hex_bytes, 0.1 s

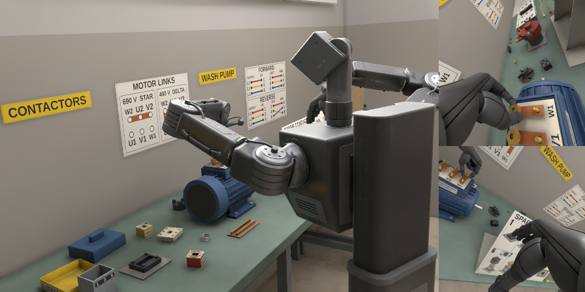R 327 297 1490, 0 100 0, -55 0 84, 81, tips 13 -10 103, 18 89 104, 3 90 105, -11 90 102, -24 88 86. L -4 400 1540, -1 100 -2, -5 -2 -100, 4, tips 13 -28 104, 13 -52 105, 5 -37 57, -8 -34 51, -17 -33 47. Base. Camera 599, -2 23 97, 100 7 0

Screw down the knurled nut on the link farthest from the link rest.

800800800800800800000800800800800800800800800800800800800800800800805800807804808A87FFF8008008008008008008008008008028027E68028007F2800800800
